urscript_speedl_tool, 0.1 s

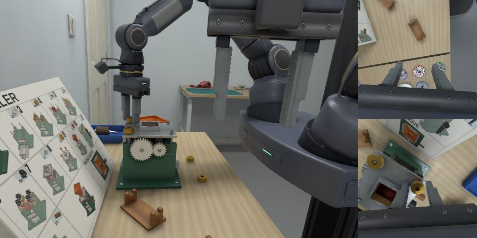R -129 187 652, 0 100 0, -74 0 67, 36. L 82 53 237, 0 100 0, 99 0 -12, 60. Base. Camera 345, 2 27 96, 100 -6 0

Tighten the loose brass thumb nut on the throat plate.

speedl(in_tool([-0.003, 0.002, -0.003, 0.00, 0.00, -2.09]), a=5) # right
rq_move(172) # right
speedl(in_tool([0.000, 0.000, 0.000, 0.00, 0.00, 0.00]), a=5) # left
rq_move(117) # left
set_base([0.000, 0.000, 0.00])
